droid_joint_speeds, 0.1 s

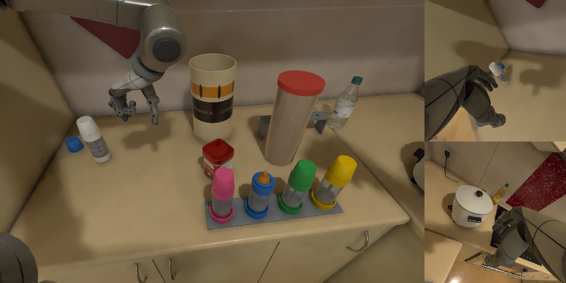R joints 131 81 -111 108 -89 106 -65, 506 -360 342, 0 0 -100, 25 -97 0, 63, tips 12 11 134, 25 90 136, 7 90 135, -11 43 71. L joints 116 73 -110 110 -87 104 -37, 502 340 230, 0 0 -100, 6 -100 0, 67, tips 12 -10 134, 25 -92 135, 7 -93 135, -11 -43 71. Torso joints 740. Base. Head 18 42. Camera 135 25 545, 71 22 -67, 30 -95 0

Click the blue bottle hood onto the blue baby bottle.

[0.02, 0.00, 0.01, -0.03, 0.01, 0.02, -0.03, 0.40, 0.000, 0.000, 0.000, 0.000, 0.000, 0.000, 0.000, 0.000, 0.000, 0.000, 0.000, 0.000, 0.05, 0.23, -0.25, -0.60, 0.30, 0.28, 0.29, 0.35, 0.000, 0.000, 0.000, 0.000, 0.000, 0.000, 0.000, 0.000, 0.000, 0.000, 0.000, 0.000, -0.016, 0.000, 0.000, 0.00, 0.00, 0.00]
